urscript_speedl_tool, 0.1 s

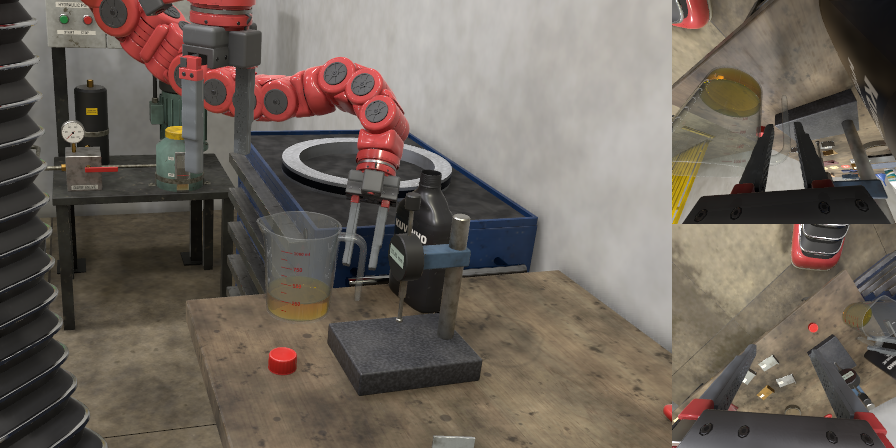R -112 239 809, 0 100 0, 45 0 89, 80. L 71 475 1076, -12 80 -59, 99 5 -14, 28. Camera 573, 3 36 93, 100 -7 0

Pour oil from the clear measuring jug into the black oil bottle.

speedl(in_tool([0.000, 0.000, 0.000, 0.00, 0.00, 0.00]), a=5) # right
rq_move(0) # right
speedl(in_tool([0.000, 0.005, 0.043, 0.00, 0.00, 0.00]), a=5) # left
rq_move(164) # left
